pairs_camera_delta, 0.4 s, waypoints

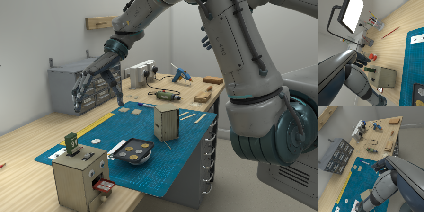R 157 -243 918, -84 54 5, 16 17 97, 93, tips 15 -10 122, 21 103 119, 4 105 123, -13 105 119, -28 101 98. L -157 -5 698, 14 99 4, 90 -14 41, 93, tips 15 10 122, 21 -103 119, 4 -105 123, -13 -106 119, -28 -102 98. Camera 453, -1 -94 -35

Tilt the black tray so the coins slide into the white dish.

R: position x=+0 y=+0 z=+0 | L: position x=+56 y=-1 z=+73 rotation rx=+1.6 ry=+34.4 rz=+8.9
